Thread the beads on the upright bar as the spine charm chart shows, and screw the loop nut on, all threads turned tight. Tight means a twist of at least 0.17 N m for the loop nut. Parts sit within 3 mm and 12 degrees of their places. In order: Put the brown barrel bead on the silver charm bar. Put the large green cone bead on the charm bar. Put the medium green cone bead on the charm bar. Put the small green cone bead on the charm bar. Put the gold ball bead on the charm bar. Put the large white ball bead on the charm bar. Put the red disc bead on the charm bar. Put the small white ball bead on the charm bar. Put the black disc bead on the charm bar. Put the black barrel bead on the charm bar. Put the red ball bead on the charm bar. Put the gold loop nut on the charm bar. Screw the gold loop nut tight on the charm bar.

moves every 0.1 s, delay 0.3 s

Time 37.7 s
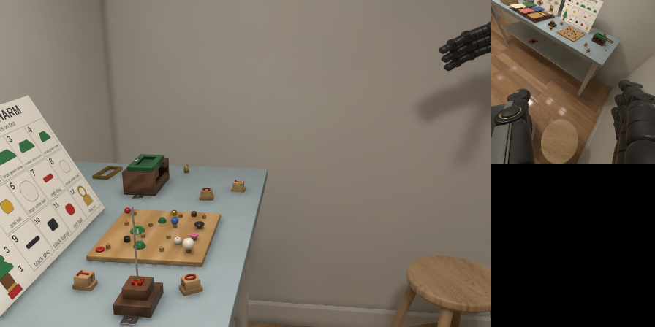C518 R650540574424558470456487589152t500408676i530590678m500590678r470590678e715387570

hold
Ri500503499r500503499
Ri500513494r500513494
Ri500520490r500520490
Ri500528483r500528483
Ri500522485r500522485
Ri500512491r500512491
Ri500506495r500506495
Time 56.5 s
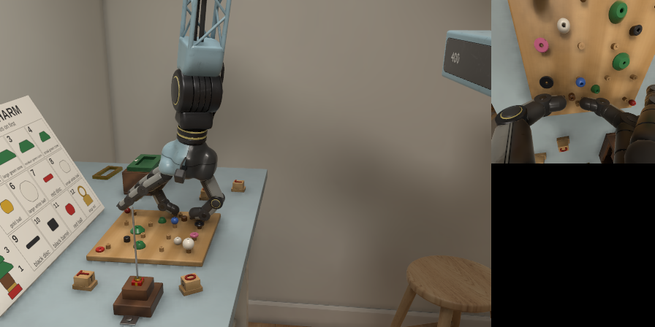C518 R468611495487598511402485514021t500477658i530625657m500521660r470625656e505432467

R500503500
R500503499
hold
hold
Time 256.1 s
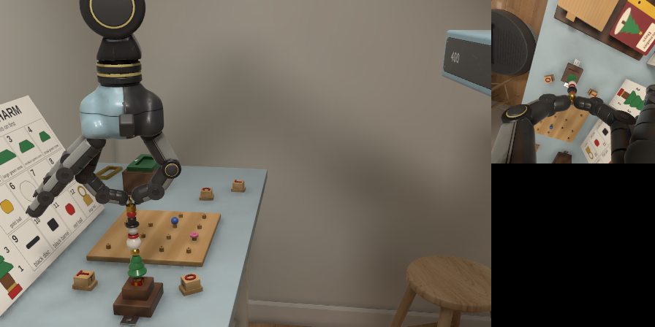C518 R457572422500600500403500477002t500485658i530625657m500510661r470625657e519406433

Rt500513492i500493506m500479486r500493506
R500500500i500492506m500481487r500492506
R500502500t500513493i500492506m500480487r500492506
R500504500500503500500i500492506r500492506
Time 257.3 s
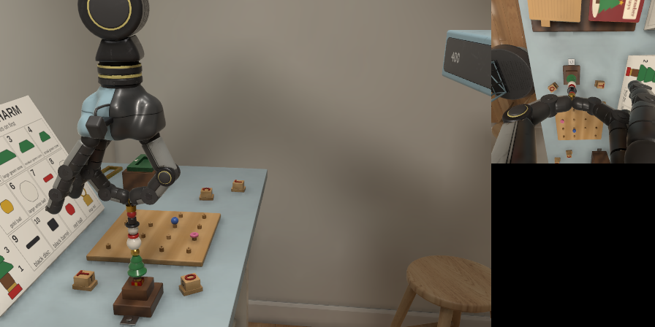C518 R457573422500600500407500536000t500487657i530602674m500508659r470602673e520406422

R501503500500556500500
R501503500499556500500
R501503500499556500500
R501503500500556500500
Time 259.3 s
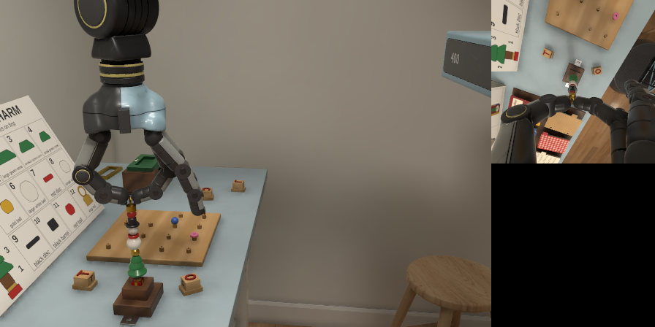C518 R459572422500600500598500521004t500484657i530601674m500511660r470596675e526417385

Rt500501500i500511491r500513490
Ri500507494r500508493
R500500500500499500500i500504496r500506495
R500500499500490500500r500503497
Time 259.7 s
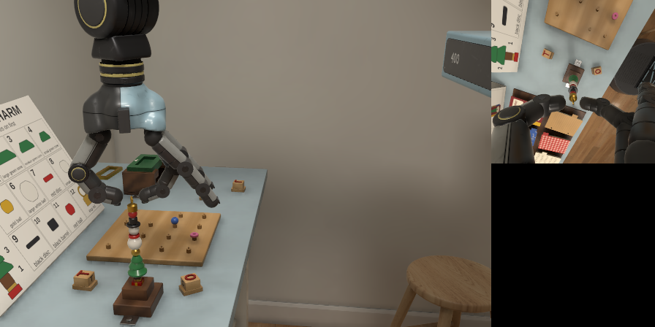C518 R459572422500600500598500521022t500476658i530620661m500521660r470618662e526417385

R500500500500479500500i500502499r500502499
R500499501500466500500
R501500502500456500500
R500500502500450500500
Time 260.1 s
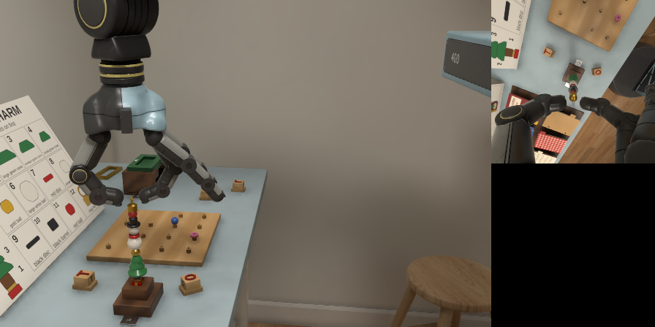C518 R459573422500600500596500529021t500477658i530623658m500521660r470624657e526417386

R500500501500447500500
R499500500500446500500
R499499500500445500500
R500499500500444500500
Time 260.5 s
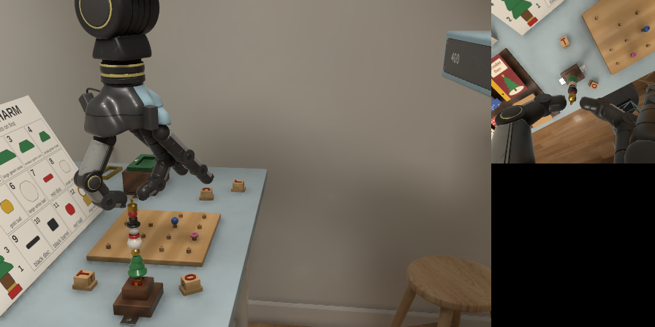C518 R459573423500600500551500586021t500477658i530625657m500521660r470625657e524411398

R500500501500444500500
R499500500500444499500
R499500500500444499500
R499500500500444500500
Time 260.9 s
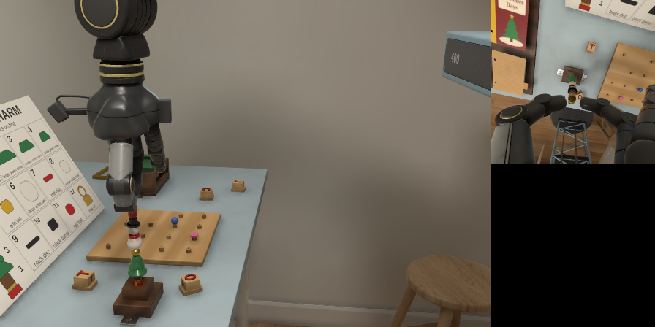C518 R458572423500600501474499597021t500477658i530625657m500521660r470625657e522408410

R500500500499444500500
R500499499500444500500
R500500499500444499500
R500500499500450499500t500503500m500497500
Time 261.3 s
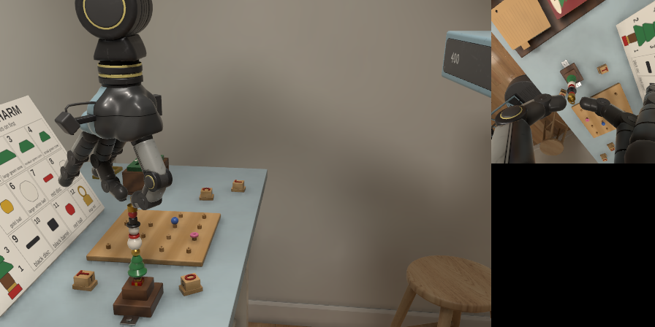C518 R458573422500600500412500548021t500477658i530625657m500521660r470625657e520406422

R500500500500461500500t500505500m500495500
R500500500499475500500
R501500499500489500500t500504500m500495500
Rt500503500m500495500
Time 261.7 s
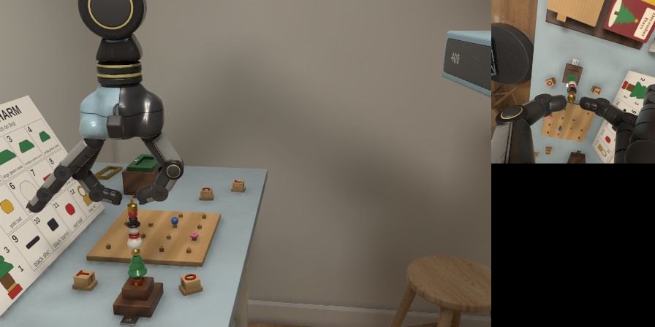C518 R458572422500600501401500485019t500478658i530625657m500520660r470625657e519406430

Rt500503500m500495500
R500500501t500503500m500495500
R500500501t500504500m500495500
Rt500504500m500495500
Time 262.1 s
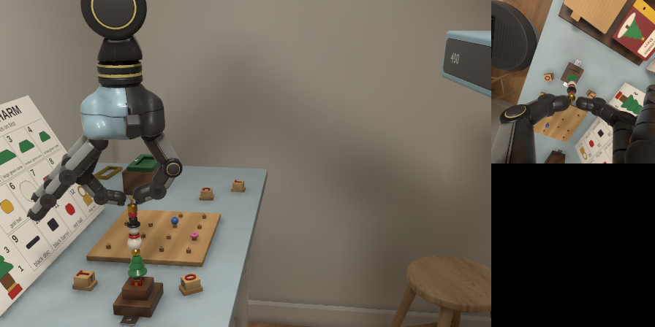C518 R458572422500600501405500469007t500483658i530625657m500513660r470625657e519406433

Rt500501500
Rt500504497i500497503m500493495r500498501
Rt500508494i500493506m500485490r500495504
Rt500513491i500493506m500480485r500492507
R500501500i500492506m500481487r500493506
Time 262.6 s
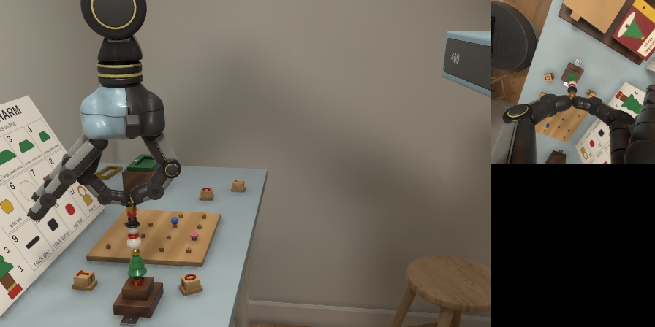C518 R458572422500600501405500470001t500485658i530625657m500509661r470625657e519406433

R500504500t500513493i500492506m500480487r500494504
R500505500i500492506r500494504
R500505500i500492505r500495503
R501504500500504499500i500492505r500493504
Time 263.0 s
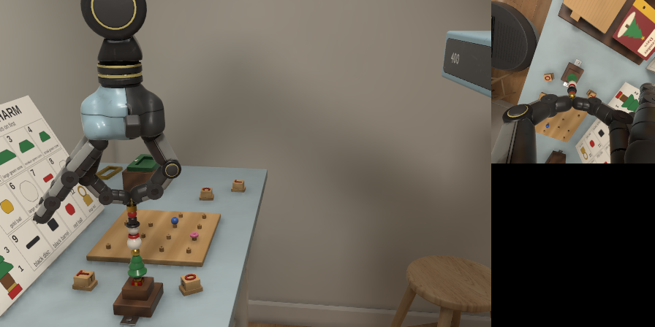C518 R458573422500600501405500470000t500487657i530618663m500508659r470615665e519406433

R501504500500510499500i500492505r500493504
R500504501500519500500i500492505r500493504
R500504501500529500500r500494503
R500504501500534500500
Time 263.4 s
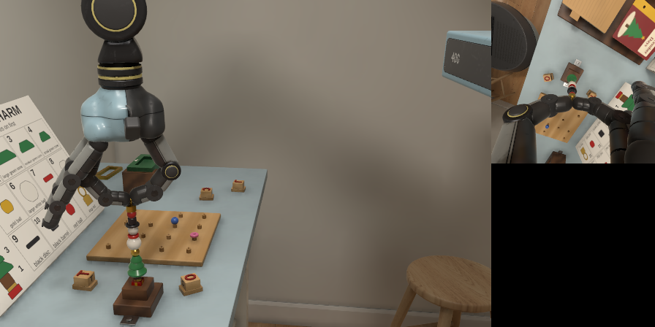C518 R458573422500600500404500473000t500487656i530606671m500508659r470606671e519406432

R500504500500536500500i500499500r500496502
R501503500500536500500r500496502
R501503501500536500500
R500504501500536500500i500497501
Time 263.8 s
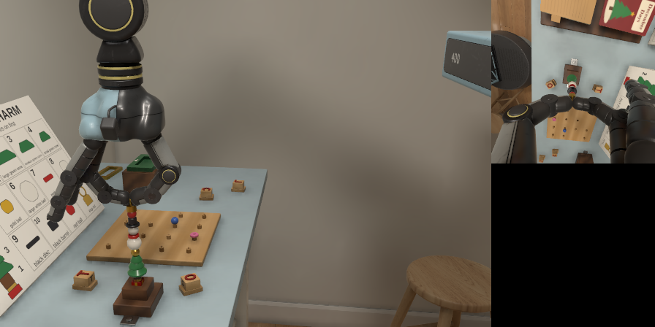C518 R458573422500600500401500512000t500487656i530600675m500508659r470599674e519406426

R500504500499536500500
R501504500500536500500
R501504501500537499500i500497501r500499500
R501504500500537499500
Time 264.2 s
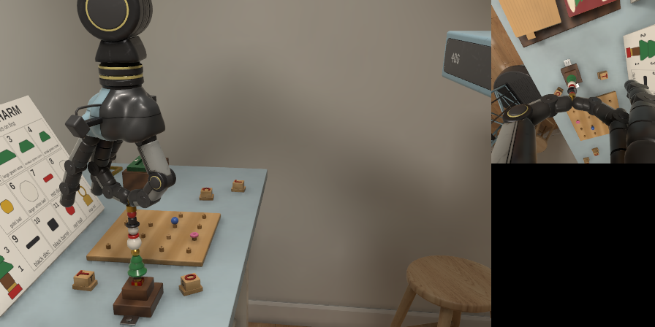C518 R458573422500600500419499559000t500487657i530598675m500508659r470596676e520407419

R501504500500536500500
R501504501500536500500
R501504500500536500500
R500504500500536500500e501508477
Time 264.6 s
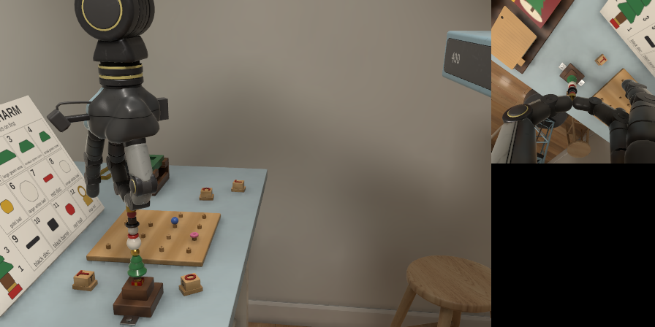C518 R458573422500600500453500588000t500487657i530595676m500509659r470595676e521408413

R501503500500536500500
R501503500500537500500
R501503501500537500500
R500504500500536500500
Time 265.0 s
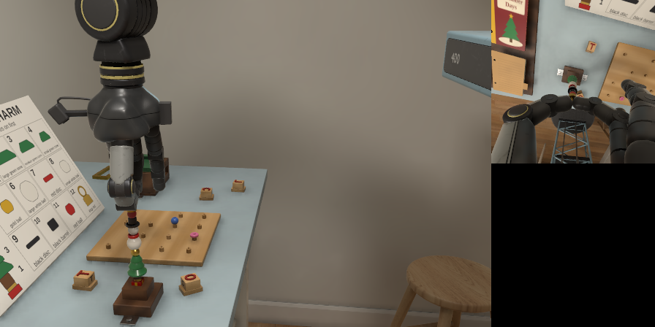C518 R458573423500600500507500600000t500487657i530594676m500509659r470595676e523410403

R500504499500536500500
R500504499500536500500
R501504499499536500500
R501504499499533500500t500512493m500477485r500499500
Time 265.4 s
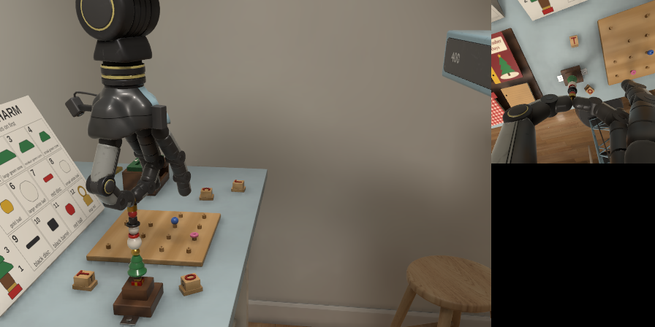C518 R459573423500600500549500587000t500487657i530594676m500509660r470595676e524412397

R501504500500526500500
R500504499500517500500
R500504499500509500500
hold
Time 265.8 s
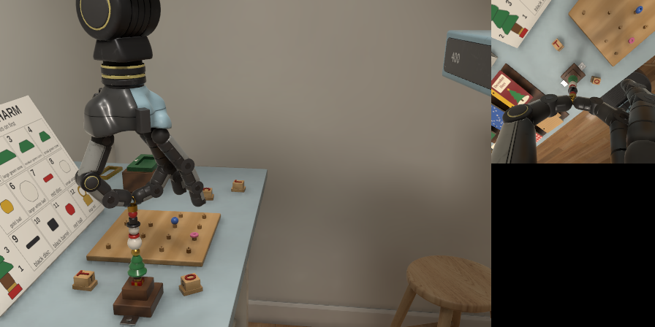C518 R459573422500600500587500550002t500486657i530594676m500511660r470594676e525415389

hold
hold
R500501500t500507497m500487493
R501498500t500500501m500499500
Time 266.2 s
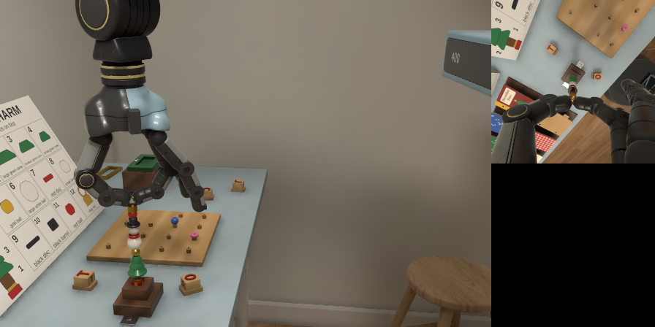C518 R459573422500600500592500540002t500486657i530594676m500511660r470594676e525416387

Rt500499500m500500499
Rm500500499
R500500500t500499499m500500499
Rt500499499i500502499m500501499r500502499
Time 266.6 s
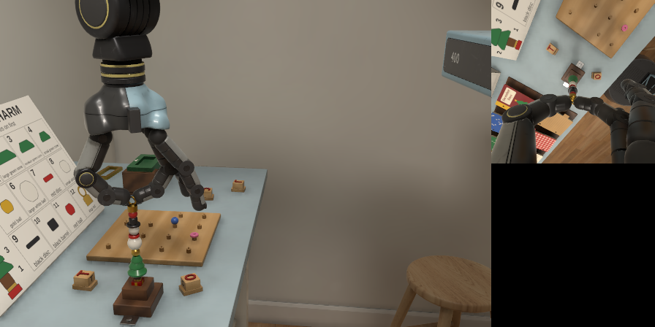C518 R459572422500600500592500540004t500485658i530594676m500512661r470594676e526415387

Rt500495500i500504498m500505500r500504498
Rt500492500i500515492m500509499r500517491
Rt500493500i500520488m500507500r500520489
Rt500497500i500519488m500503500r500517490
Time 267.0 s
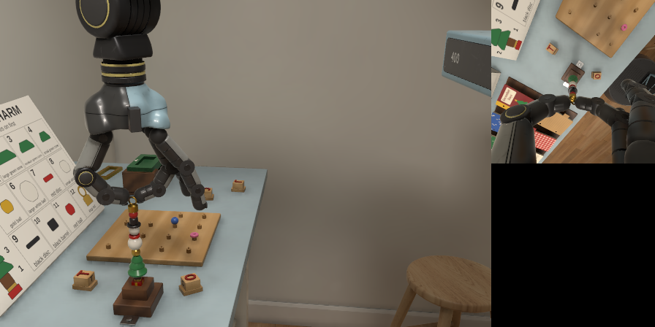C518 R459572422500600500592500540008t500483657i530596675m500514660r470595675e526415387

R500499501t500501500i500516489r500513491
R500492501i500509493r500510492
R500484500i500506495r500508494
R500473499500498500500r500505496
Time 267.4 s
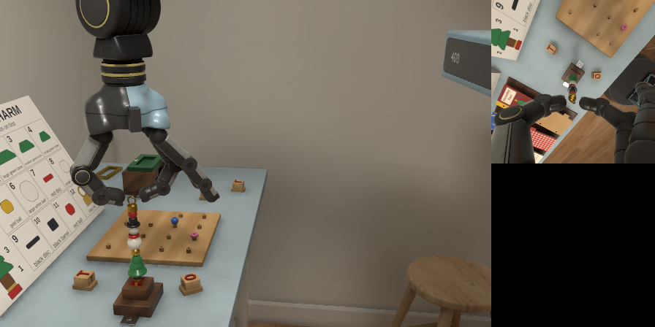C518 R459572422500600500592500540020t500477657i530618662m500520660r470616664e526415387

R500467499501496501500
R501471499504491502500
R503480498507486503500t500498500i500501499m500502500
R503488498508483504500t500494500m500505500
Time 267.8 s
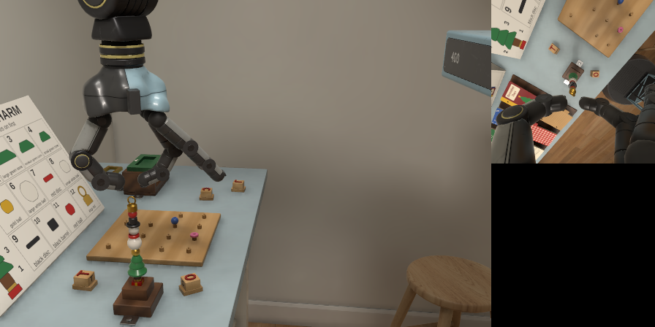C518 R459563422499600501591500542018t500478657i530624658m500520660r470625657e531409388

R503492499508483505500t500491500m500509500
R503495500508482505500t500489500m500511500
R504496499508482506500t500488502m500511502
R504497498507482507500m500508501
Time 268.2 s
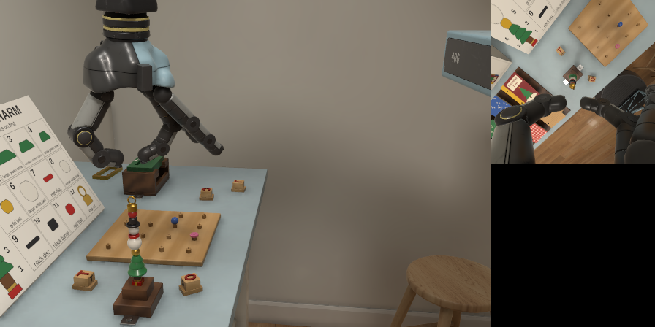C518 R459557422494599508581500559024t500476657i530624657m500523660r470625657e537405385

R505498499506483507500
R505498500506483507500
R505499499505482508500
R506499499505482508500
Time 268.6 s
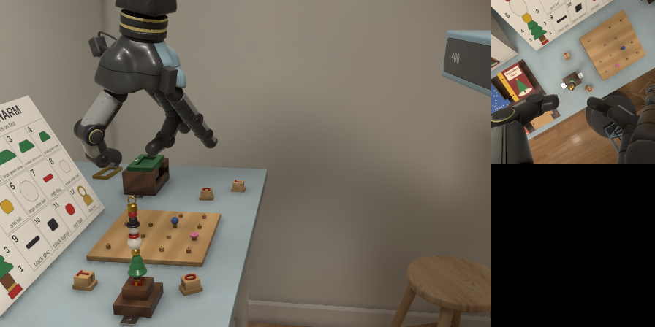C518 R461555422480597515561500579048t500463659i530625657m500535661r470625657e544399385

R508498501504483508500
R509498500503483508500
R510496500503483509500
R512495500502485508500
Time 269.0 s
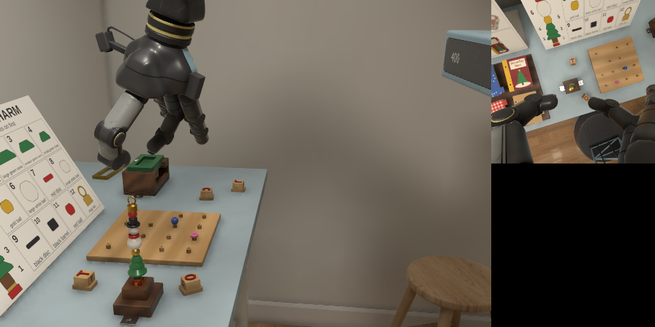C518 R463555421466593515539499592050t500462659i530625657m500536661r470625657e546393394

R514493498501488506500
R515492497500492504500
R514492498
R510494500499498501500
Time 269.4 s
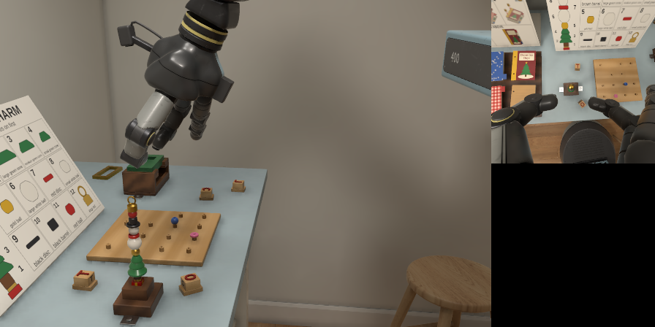C518 R467553421455588510520499598050t500462659i530625657m500536661r470625657e546387407

hold
R501500501
hold
hold
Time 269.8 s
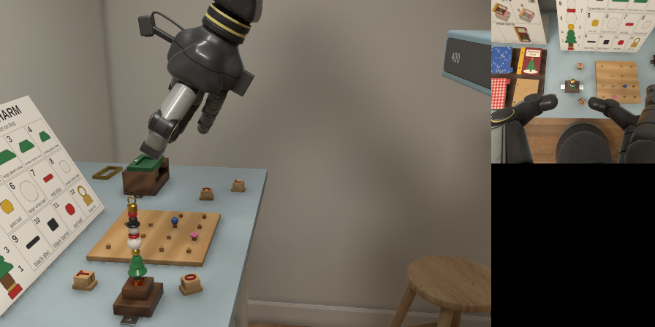C518 R471550420451587507514500599050t500462659i530625657m500536661r470625657e549383415

hold
R500500500
hold
hold
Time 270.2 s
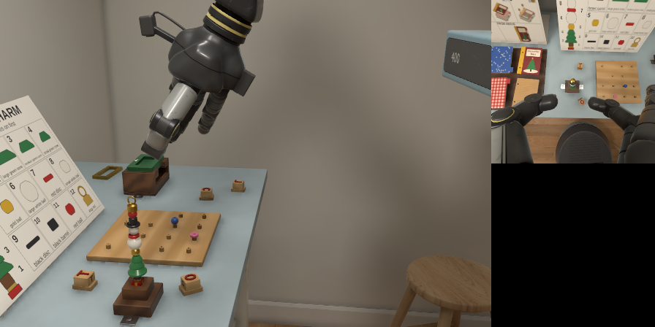C518 R472550420451587507514500599050t500462659i530625657m500536661r470625657e549383415

hold
hold
hold
hold
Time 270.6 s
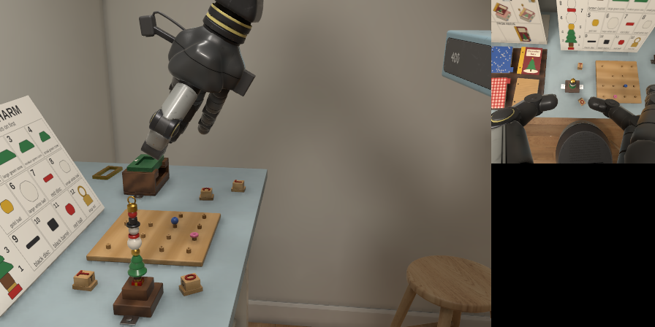C518 R472550420451587507514500599050t500462659i530625657m500536661r470625657e549383415

hold
hold
hold
hold
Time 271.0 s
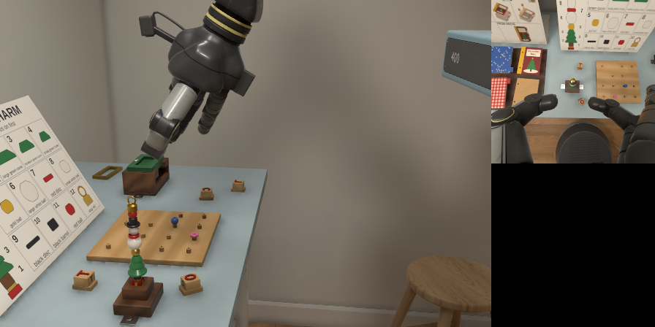C518 R472550420451587507514500599050t500462659i530625657m500536661r470625657e549383415

hold
hold
hold
hold
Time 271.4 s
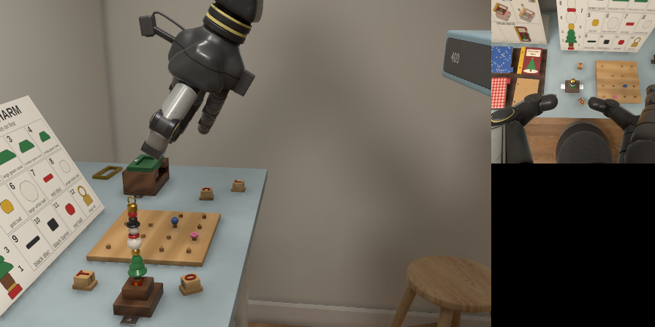C518 R472550420451587507514500599050t500462659i530625657m500536661r470625657e549383415

done
